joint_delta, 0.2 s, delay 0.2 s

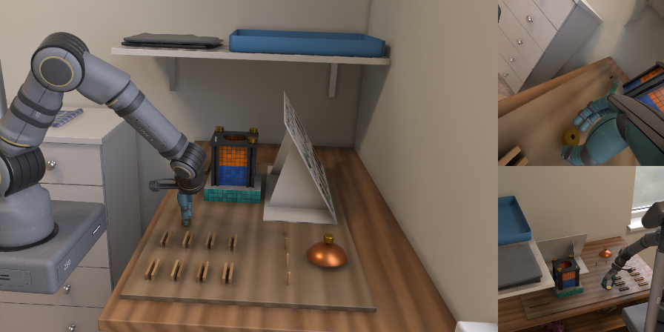R joints 19 28 33 117 34 43 -113, 384 174 835, 0 0 -100, -16 99 0, 31, tips 13 17 104, 20 61 105, 6 62 105. Torso joints 495. Base. Camera 600 -832 1344, -6 94 -34, 100 7 3

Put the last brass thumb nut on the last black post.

R496513497501496488496486t500507500i500491500m500492500 B500500500
